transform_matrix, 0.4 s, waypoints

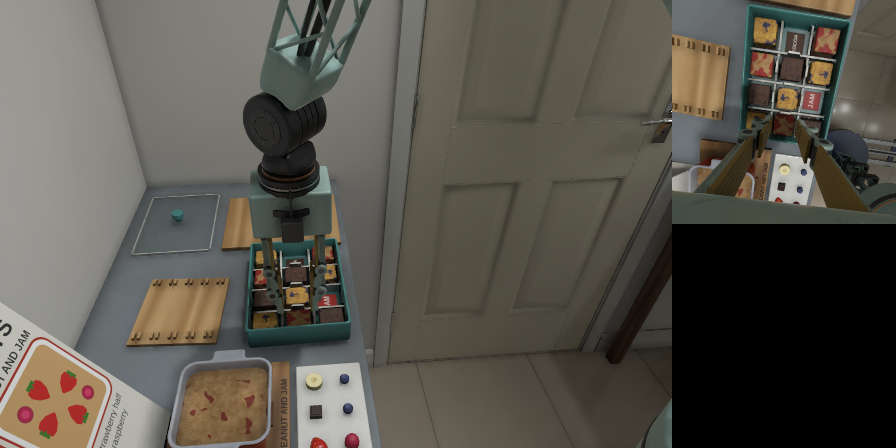R 548 -412 81, 0 0 -100, -100 -2 0, 47. Camera 534 184 677, -7 -80 -59, -100 9 0
matrix: 0.017 -1.000 0.001 0.548 -1.000 -0.017 -0.003 -0.412 0.003 -0.001 -1.000 0.081; gripper: 0.047

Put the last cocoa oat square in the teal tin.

matrix: 0.017 -1.000 -0.001 0.551 -1.000 -0.017 0.000 -0.570 0.000 0.001 -1.000 0.093
